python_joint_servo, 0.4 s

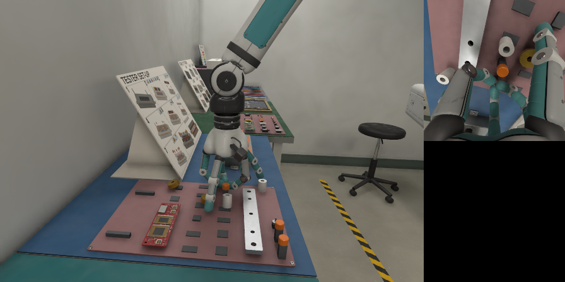R joints -20 44 103 2 34 36, 546 182 12, -3 0 -100, 95 -31 -3, 6, tips 0 -10 133, 99 -32 140, 7 9 133, -7 9 133, -99 -32 140. Torso joints 694. Camera 358 720 322, 37 -87 -32, -92 -40 2
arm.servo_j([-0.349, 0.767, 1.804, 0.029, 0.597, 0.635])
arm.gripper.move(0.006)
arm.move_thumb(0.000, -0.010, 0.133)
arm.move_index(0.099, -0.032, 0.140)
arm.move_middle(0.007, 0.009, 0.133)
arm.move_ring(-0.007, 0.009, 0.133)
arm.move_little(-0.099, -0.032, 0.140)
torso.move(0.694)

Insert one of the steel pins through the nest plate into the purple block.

arm.servo_j([-0.338, 0.643, 1.831, 0.024, 0.694, 0.617])
arm.gripper.move(0.000)
arm.move_thumb(0.000, -0.004, 0.128)
arm.move_index(0.095, -0.031, 0.143)
arm.move_middle(0.004, 0.005, 0.129)
arm.move_ring(-0.004, 0.005, 0.129)
arm.move_little(-0.091, -0.029, 0.145)
